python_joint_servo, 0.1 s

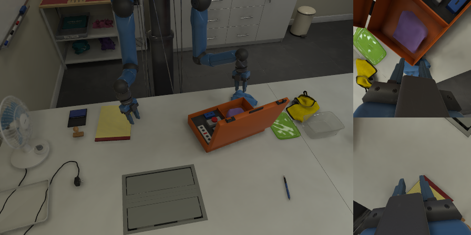R joints 9 5 111 13 -107 -49, 487 -235 150, 18 19 -97, 71 -71 0, 39. L joints 40 -2 125 5 -110 -87, 369 430 177, 23 8 -97, -73 -64 -23, 40. Torso joints 701. Base. Camera 1445 -150 1182, -67 11 -74, 17 99 0
right.servo_j([0.164, 0.094, 1.939, 0.226, -1.873, -0.864])
right.gripper.move(0.039)
left.servo_j([0.691, -0.042, 2.190, 0.088, -1.914, -1.517])
left.gripper.move(0.040)
torso.move(0.701)
base.move(0.000, 0.000, 0.000)

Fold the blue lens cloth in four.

left.servo_j([0.694, -0.031, 2.175, 0.085, -1.918, -1.535])
